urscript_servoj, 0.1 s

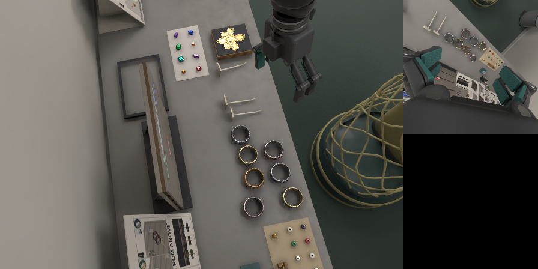R joints 149 28 28 104 -28 -57 18, 713 -164 451, 0 24 -97, -17 96 24, 112. Torso joints 780. Base. Camera 994 88 1063, -10 -32 -94, -91 41 -4
servoj([2.6056, 0.4934, 0.4873, 1.8170, -0.4910, -0.9950, 0.3217])
rq_move(0)
set_torso([0.780])
set_base([0.000, 0.000, 0.0000])

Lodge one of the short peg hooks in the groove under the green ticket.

servoj([2.5480, 0.5517, 0.5239, 1.8402, -0.4505, -0.9014, 0.2141])
set_base([0.000, 0.000, 0.0004])
